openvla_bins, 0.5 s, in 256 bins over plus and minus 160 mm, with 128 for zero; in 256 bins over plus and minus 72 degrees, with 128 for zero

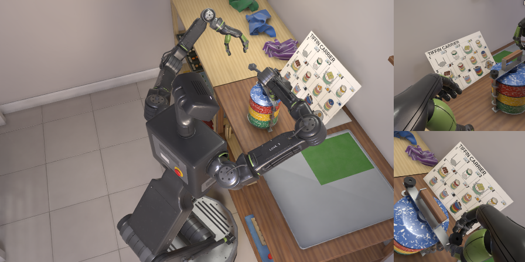R 350 -154 1628, 3 60 80, 76 -53 38, 20, tips 15 29 124, 24 64 126, 6 64 125, -11 43 56, -22 42 51. L 197 -392 1815, 22 86 45, -97 18 14, 60, tips 15 -9 125, 21 -85 125, 4 -84 125, -12 -85 122, -27 -87 109. Base. Camera 2286, -4 -60 -80

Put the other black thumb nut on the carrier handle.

128 133 133 128 128 128 14 128 128 128 128 128 128 128 128 128 128 128 128 128 128 128 128 128 128 128 128 128 160 128 128 128 128 128 128 128 128 128 128 128 128 128 128 128 128 128 128
